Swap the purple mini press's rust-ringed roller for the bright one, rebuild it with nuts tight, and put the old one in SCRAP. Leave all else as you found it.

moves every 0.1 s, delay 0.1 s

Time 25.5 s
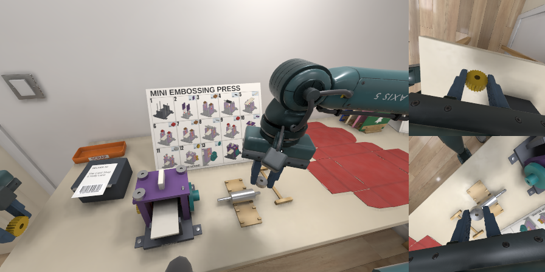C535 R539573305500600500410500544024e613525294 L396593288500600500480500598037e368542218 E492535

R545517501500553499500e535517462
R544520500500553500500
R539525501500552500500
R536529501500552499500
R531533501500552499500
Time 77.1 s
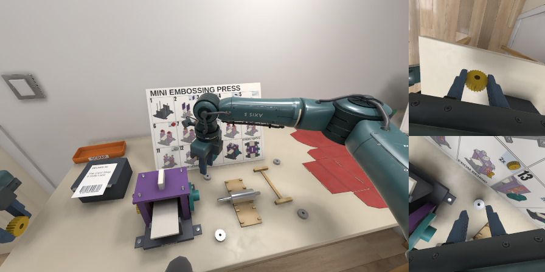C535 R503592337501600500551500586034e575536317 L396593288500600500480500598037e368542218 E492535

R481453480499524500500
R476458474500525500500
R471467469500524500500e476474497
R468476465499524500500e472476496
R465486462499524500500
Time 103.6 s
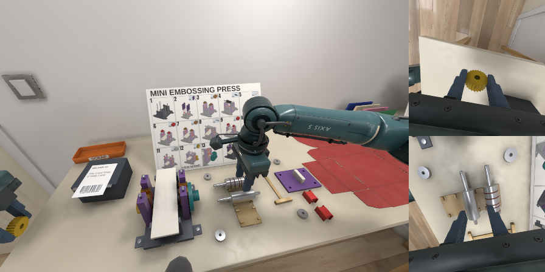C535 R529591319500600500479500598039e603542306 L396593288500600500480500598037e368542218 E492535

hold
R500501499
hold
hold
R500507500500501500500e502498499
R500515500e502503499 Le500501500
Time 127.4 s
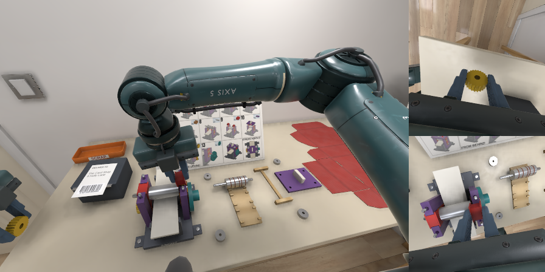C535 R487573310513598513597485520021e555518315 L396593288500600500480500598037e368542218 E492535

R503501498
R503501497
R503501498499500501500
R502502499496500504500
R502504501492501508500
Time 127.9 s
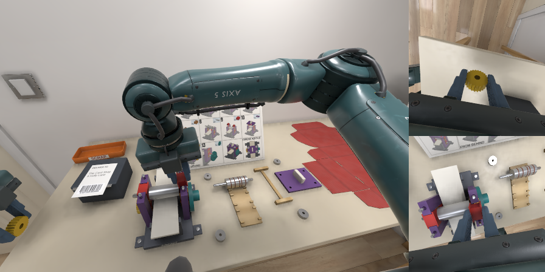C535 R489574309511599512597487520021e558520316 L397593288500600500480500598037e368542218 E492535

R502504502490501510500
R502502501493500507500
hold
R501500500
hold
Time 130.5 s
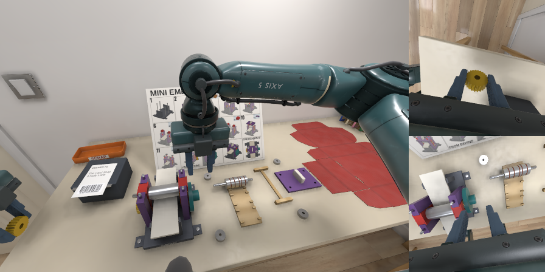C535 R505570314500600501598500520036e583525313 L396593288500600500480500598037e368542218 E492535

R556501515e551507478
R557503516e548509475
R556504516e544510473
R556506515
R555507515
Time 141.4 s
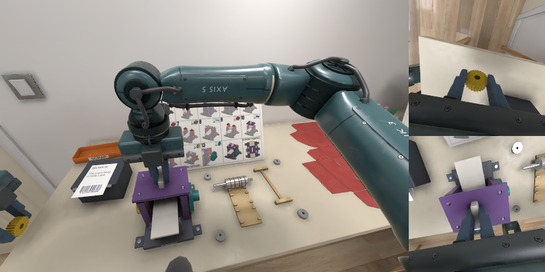C535 R477573307499600499598501520011e552522316 L397593288500600500480500598037e368542218 E492535

hold
hold
R501499500501500500500
hold
hold
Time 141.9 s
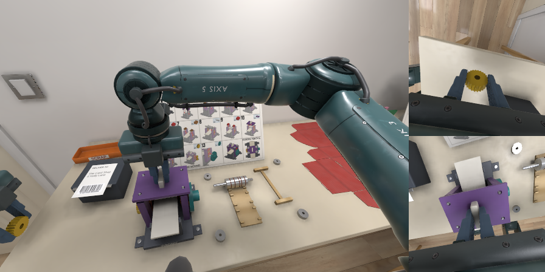C535 R477572307499600500598501520011e552522316 L397593288500600500480500598037e368542218 E492535

R501503500
R501505500
R501504500
hold
hold
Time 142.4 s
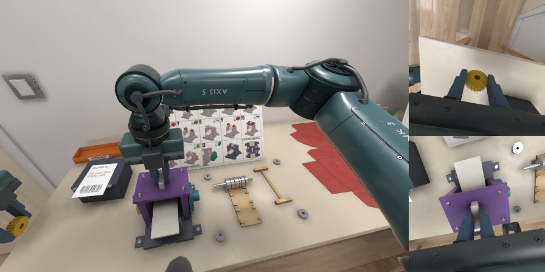C535 R477574307500600500598500520011e552522316 L397593288500600500480500598037e368542218 E492535

R501501500499500500528
hold
hold
R500500500500500500500
R499500500
hold
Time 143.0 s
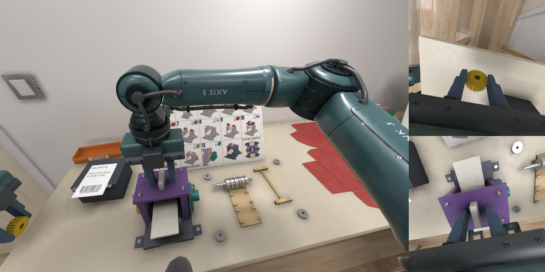C535 R477574307500600499598500520038e552523317 L396593288500600500480500598037e368542218 E492535

R500495500
R500485500
R504479505500495500500
R511478512500487500500
R521485523500477500500
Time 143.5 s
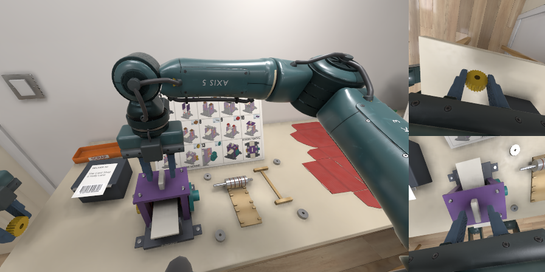C535 R479567309500600499597500526039e554520316 L397593288500600500480500598037e368542218 E492535

R530497533501467500500
R535508538501462500500
R536517538501460500500
R533526536501459500500
R528534531501459499500
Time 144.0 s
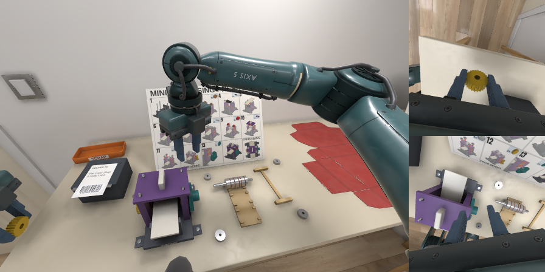C535 R493568325500600500567501574039e567526317 L396593288500600500480500598037e368542218 E492535

R522540524501461499500
R516546518500461500500
R510541510500467500500
R505530504501476500500
R501517501501486500500
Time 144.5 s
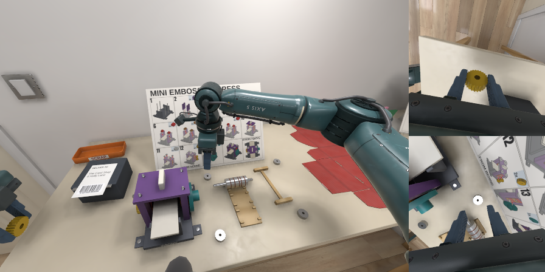C535 R504591338500600499497501600039e577541317 L396593288500600500480500598037e368542218 E492535

R500507500
hold
R500500500
hold
R500504500
R499511500
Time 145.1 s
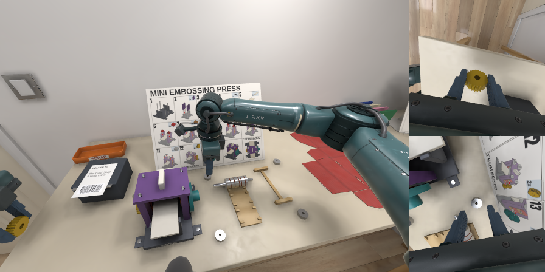C535 R505595338500600500489500599039e577543317 L397593288500600500480500598037e368542218 E492535

R499518500
R500521500
R500519500500499501500
R500517499
R500512500500500500500
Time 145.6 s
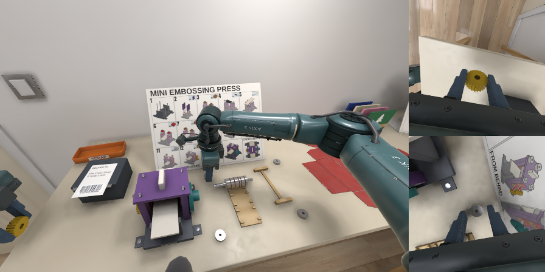C535 R504605338500600500488500599039e577548317 L396593288500600500480500598037e368542218 E492535

hold
hold
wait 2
R500500500500500500461
hold
hold
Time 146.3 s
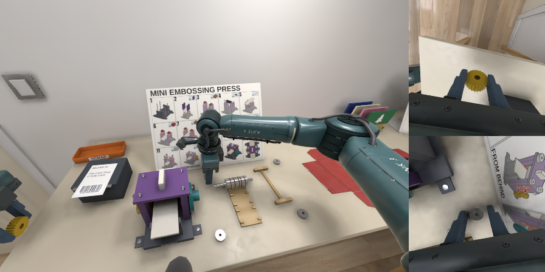C535 R504607338500600500488500599036e577548317 L397593288500600500480500598037e368542218 E492535

hold
hold
hold
R500498500500499500500
R500488499500495500500
R499475499500487500500
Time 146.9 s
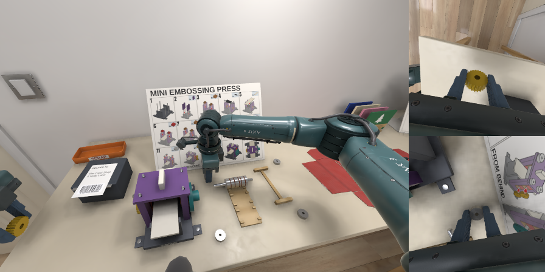C535 R504606338500600500487500599024e577547317 L396593288500600500480500598037e368542218 E492535

R496464498500470500500
R492457496500454500500e494475501
R488456493500447500500
R483457489500445500500
R476461485501445500500
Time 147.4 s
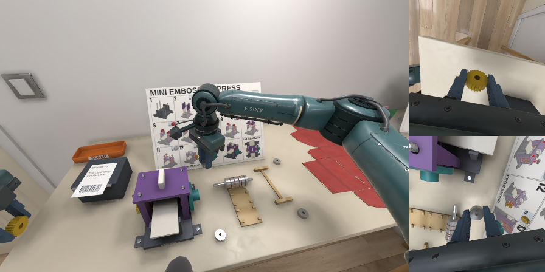C535 R501586336500600500431500572024e574537318 L396592288500600500480500598037e368542218 E492535

R471466482501444500500
R468472480500445500500
R465478478500446500500
R462483476500445500500e465481497
R462488476501446500500e465482495
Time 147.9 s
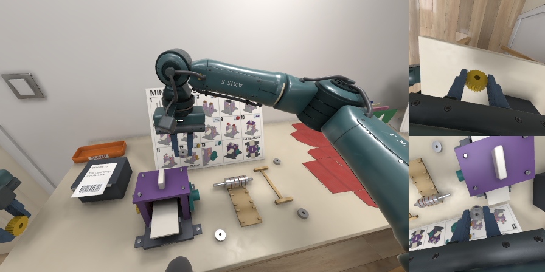C535 R485569325500600500403500475024e558530318 L396592288500600500480500598037e368542218 E492535

R461494475501446500500
R462500476500447501500
R472508483500461501500
R484513490500476500500
R494509496500489500500
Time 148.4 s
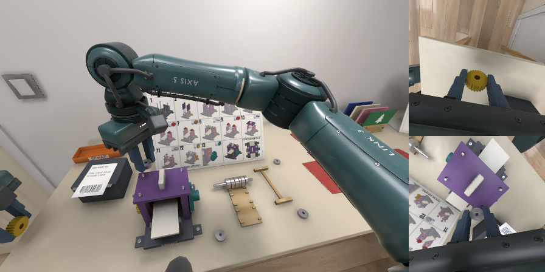C535 R465568312500600500467500406024e538528315 L397593288500600500480500598037e368542218 E492535

R499503499
hold
hold
R500504500
R500508500
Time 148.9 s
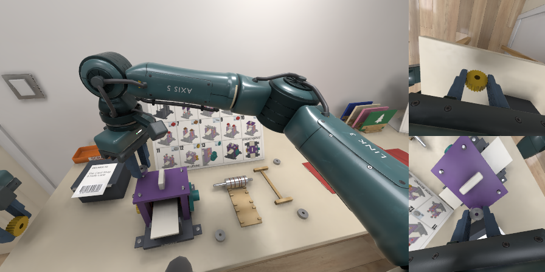C535 R464570312500600500472500404024e538529316 L397593288500600500480500598037e368542218 E492535

R500508501500500501500
R500505502
R500503500500500500500
R499503499500504499500
R500503498500521499500
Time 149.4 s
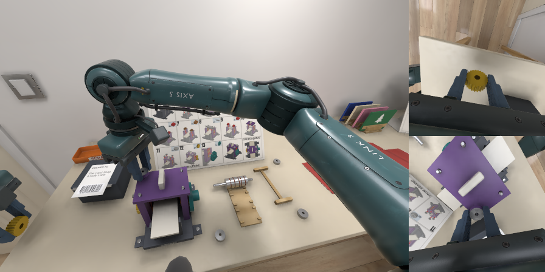C535 R464573312499600500472500404024e539530316 L396593288500600500480500598037e368542218 E492535

R501503498500539500500
R501503500499548500500
R500503502499550500500
R500503502499550500500
R500503500499550499500
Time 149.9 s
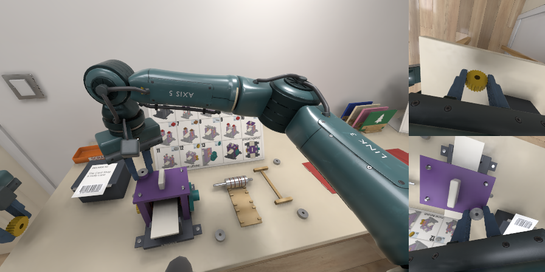C535 R464573312499600500413500451024e539528316 L396593288500600500480500598037e368542218 E492535

R500503500499550499500
R500503500500547500500
R500500500500529500500
R500496500500511499500
hold
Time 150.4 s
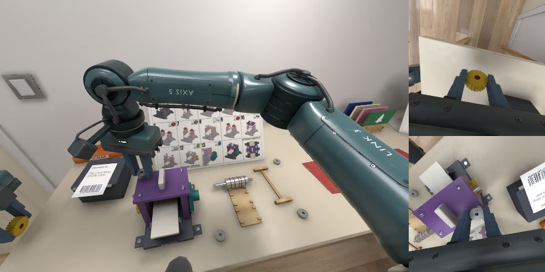C535 R464572312500600500402500520024e539526315 L397593288500600500480500598037e368542218 E492535

R500498500500500500500
hold
hold
R500499500500480500500
R500499500500460500500
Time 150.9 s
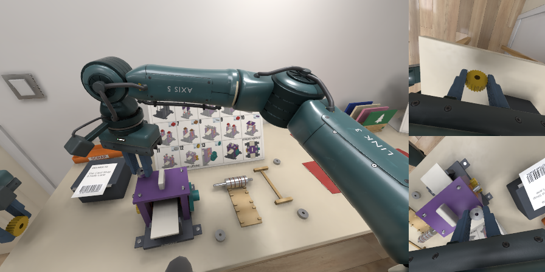C535 R464571312500600500402500521024e539526315 L396593288500600500480500598037e368542218 E492535

R500499500500454500500
R500499500501453500500
R500499500501452500500
R500499500500453500500
R500499500500453500500
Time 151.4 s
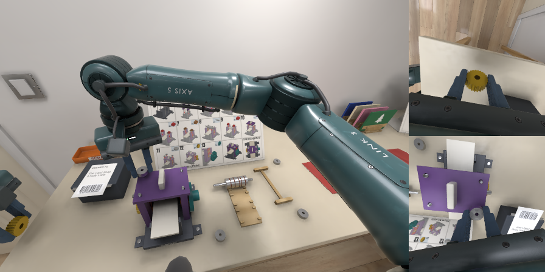C535 R464571312500600500425500434024e538529316 L397593288500600500480500598037e368542218 E492535

R500499500500456500500
R500499500500473500500
hold
hold
hold
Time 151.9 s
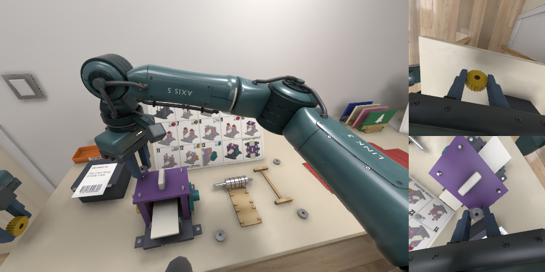C535 R464571312500600500467500406024e538530316 L397593288500600500480500598037e368542218 E492535

R499502499
R498505499500499501500
R499506500
R500505502
R499503501
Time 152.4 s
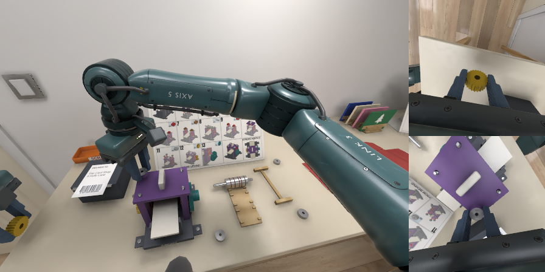C535 R464573312499600500468500405024e538531316 L396593288500600500480500598037e368542218 E492535

R498502499501504500500
R500501499500522499500e500494499
R501500499500541500500
R501500499500550500500
R501500500499551500500
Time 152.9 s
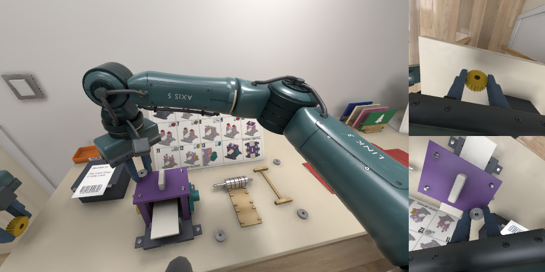C535 R464574312500600501425501434024e539529316 L397593288500600500480500598037e368542218 E492535

R500500500499551500500
R500500499499551500500
R500500499499551500500
R500500499499551500500
R499500499499551501500
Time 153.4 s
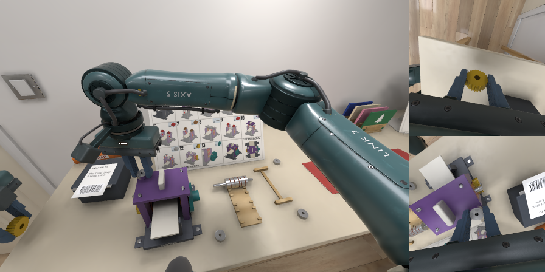C535 R464574312501600501403501525024e538526315 L396593288500600500480500598037e368542218 E492535

R499500499499551501500
R499500499499550501500
R499499499499547501500e501491498
R499496499499530501500
R499493499
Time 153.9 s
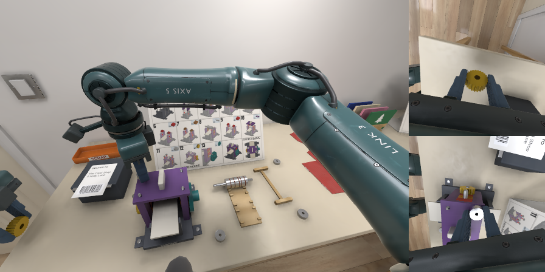C535 R464574312501600501451500587024e539523314 L396593288500600500480500598037e368542218 E492535

R498492499
R498492499500500501500
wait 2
R506497504500500501513
R512500508
R509502510
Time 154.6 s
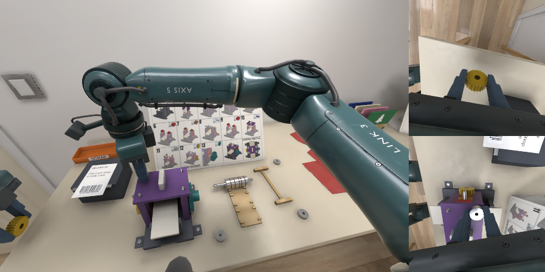C535 R466573313500600500455500589031e542523315 L397593288500600500480500598037e368542218 E492535

R499503507
R490501500
R487500494
R484500494
R483500496
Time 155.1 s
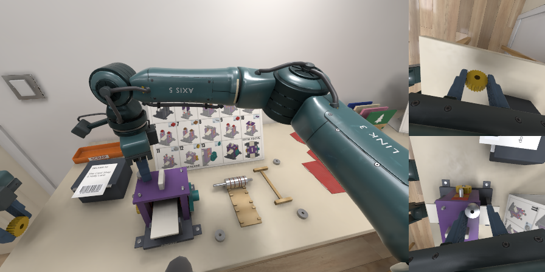C535 R463574313501600500455500589038e537523314 L396593288500600500480500598037e368542218 E492535

R484500502
R486500510
R490499517
R497500520
R506500518
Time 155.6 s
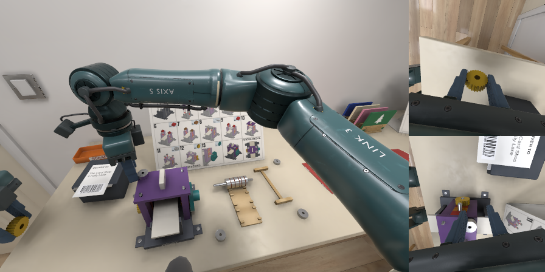C535 R456574315500600500455501589037e532524312 L397593288500600500480500598037e368542218 E492535

R513500515
R519500512
R519500505
R517500500
R516500493
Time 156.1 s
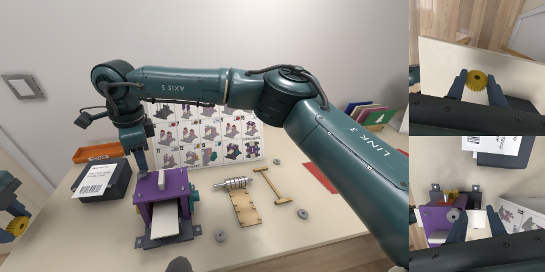C535 R461574321499600501456499590036e536524314 L396593288500600500480500598037e368542218 E492535

R512500487
R507500484
R499500484
R492500485
R485499486
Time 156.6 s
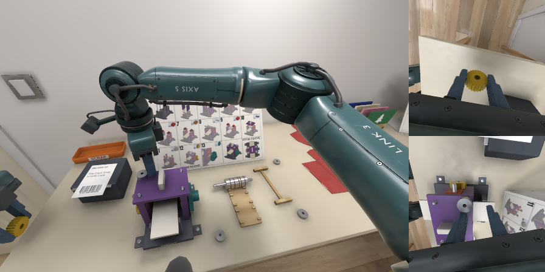C535 R466574316501600501455500589038e540523315 L396593288500600500480500598037e368542218 E492535

R482499491
R483500497
R484500501
R486500509
R489500516
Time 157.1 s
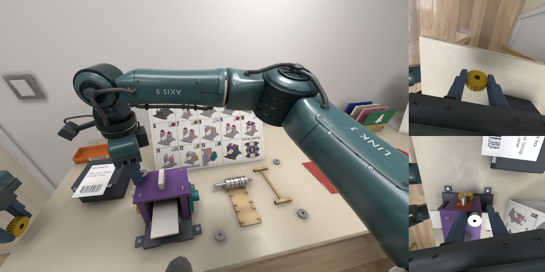C535 R458574312501600499454501589038e532524313 L396593288500600500480500598037e368542219 E492535

R498500520
R506500518
R512500516
R519500513
R521500506
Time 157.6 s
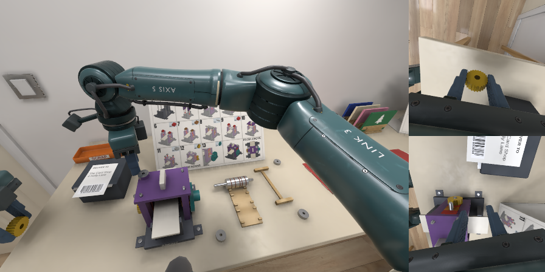C535 R459574320499600500456500590037e535525313 L397593288500600500480500598037e368542218 E492535

R518500501
R515500494
R512500487
R506500484
R501499483
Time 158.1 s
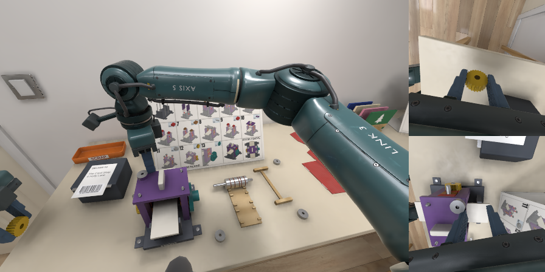C535 R466574319500600501455499589037e541524315 L396593288500600500480500598037e368542218 E492535

R493499485
R485499487
R482499491
R484500494
R490500494
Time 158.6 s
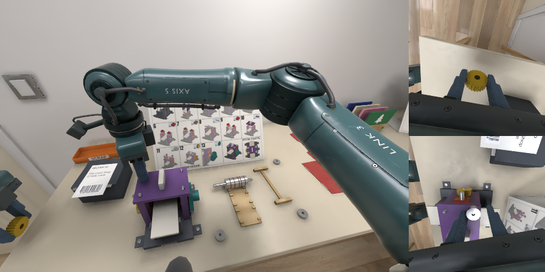C535 R463574313501600500454500589038e537524314 L397593288500600500480500598037e368542218 E492535

R497500495500496501500
R507501498500476500500
R514501503500454500500
R510501503500445500500
R503500501501444500500
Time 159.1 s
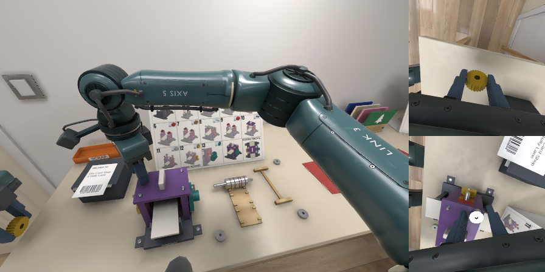C535 R464574311500600500419500558037e539526315 L396593288500600500480500598037e368542218 E492535

R500500500501444500500
R500500500500443500500
R500500500500442500500
R500500500501447500500
R500500500501467500500
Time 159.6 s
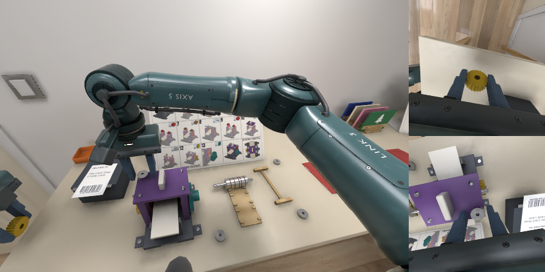C535 R464574312500600500410500456037e539530316 L396593288500600500480500598037e368542218 E492535

R500500500500489500500
hold
R500500500500500500500
hold
R500500500500500500463
hold
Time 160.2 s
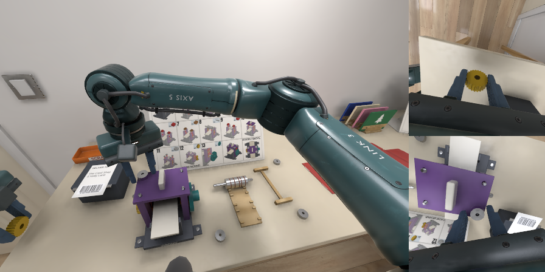C535 R464574312500600501420500440037e539530316 L397593288500600500480500598037e368542218 E492535

hold
hold
R501500501500504500500
R501500501500525500500
R501500500499547499500
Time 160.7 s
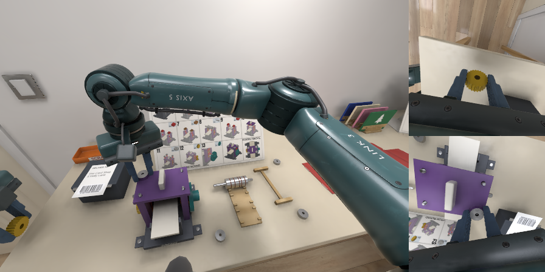C535 R464574311499600501419500442025e539530316 L397593288500600500480500598037e368542218 E492535

R501500500499557500500e499490498
R501500500499559500500
R501500500499559500500
R501500500499559500500
R501500500499559499500
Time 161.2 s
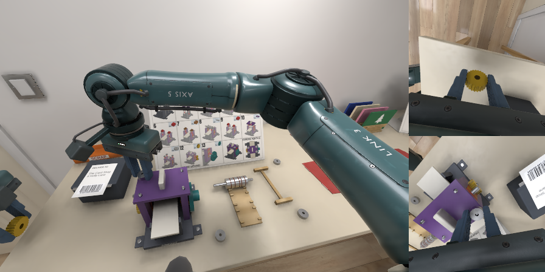C535 R464574311500600500412500548025e539525315 L397593288500600500480500598037e368542218 E492535

R501500500499559499500
R501500500499560500500
R501500500500560500500
R501500500500560499500
R499500500499560500500e500488496
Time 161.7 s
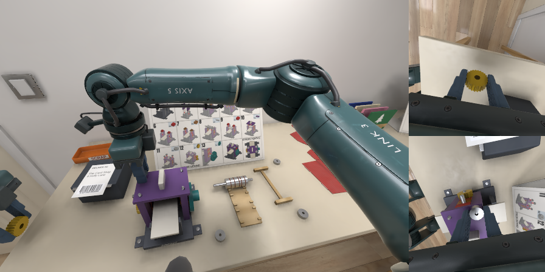C535 R464574312501600500503500600025e539521314 L396593288500600500480500598037e368542218 E492535

R499500500499559500500
R500500500500561500500
R500500501500560500500
R500500501499560500500
R500500501499560500500
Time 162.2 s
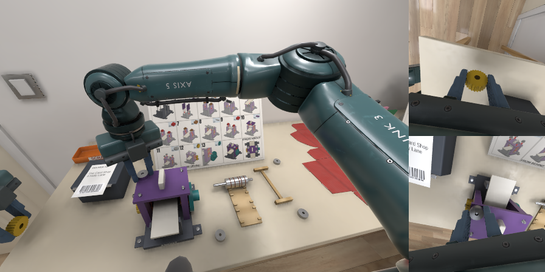C535 R464574311500600499591501542025e539515312 L397593288500600500480500598037e368542218 E492535

R501500500500560499500
R501500500500560499500
R501500500499560500500
R501500500499560500500e498483491
R501499500499555499500
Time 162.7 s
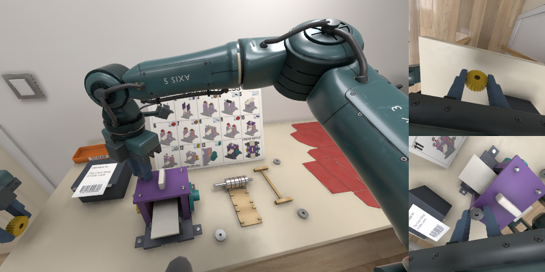C535 R464574312499600500584501445026e539509309 L397593288500600500480500598037e368542218 E492535

R500499499500535500500
R500499499500513500500
hold
hold
R500500500500509500500
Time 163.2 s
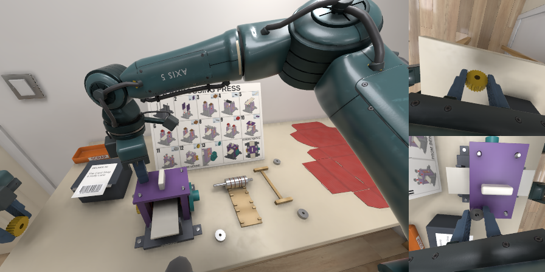C535 R464574312499600500544500410024e538505306 L397593288500600500480500598037e368542218 E492535

R500500500500516500500
R500500500500512500500
hold
hold
R501500500500502500515
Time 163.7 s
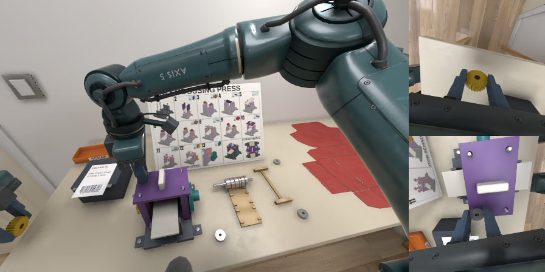C535 R464574312499600500531500405024e538504305 L397593288500600500480500598037e368542218 E492535

hold
R500499500
hold
R500498500
R501490499500497500500
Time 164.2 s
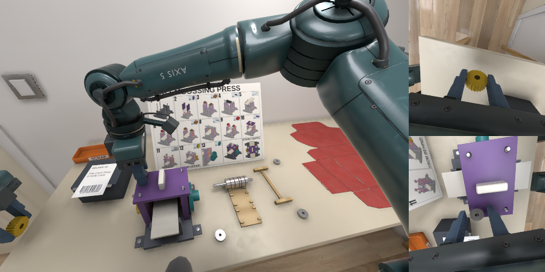C535 R464574312499600500530500405039e538503305 L397593288500600500480500598037e368542218 E492535

R504481498500490500500
R514481494500472500500
R525486490500455500500
R531492488500448500500
R532497486500447500500
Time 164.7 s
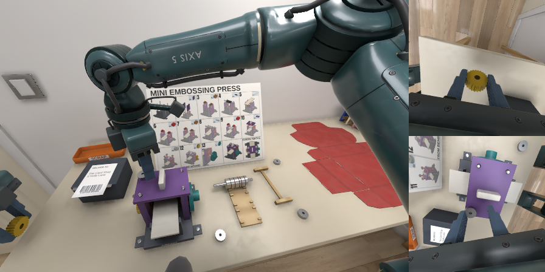C535 R472566308499600500572500431039e549503307 L397593288500600500480500598037e368542218 E492535

R533501485501446500500
R533503486501446500500
R533506486500446500500
R532509486500446500500
R530512487501447499500
